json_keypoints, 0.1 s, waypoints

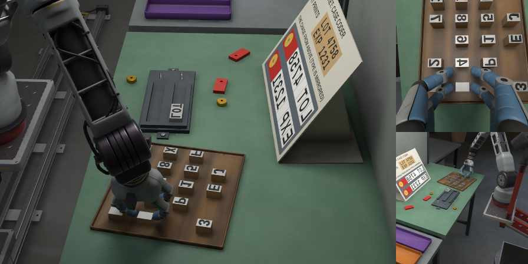R 703 -274 39, 6 41 -91, 99 -15 0, 30, tips 18 -22 147, 18 24 147, -18 24 147, -18 -24 146. Camera 857 -1201 927, -4 80 -60, 100 5 -1
{"arm": {"points": [695.7, -324.1, 148.1, 678.7, -270.7, 39.1, 728.1, -278.2, 39.2], "thumb": [18.4, -22.2, 146.8], "index": [18.4, 23.8, 146.5], "middle": [-18.4, 23.7, 146.8], "ring": [-18.4, -24.3, 146.5]}}

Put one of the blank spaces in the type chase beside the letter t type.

{"arm": {"points": [695.5, -324.1, 144.2, 683.7, -271.6, 35.0, 723.8, -277.9, 35.2], "thumb": [18.4, -17.1, 146.8], "index": [18.4, 18.1, 146.5], "middle": [-18.4, 19.1, 146.8], "ring": [-18.4, -16.5, 146.4]}}
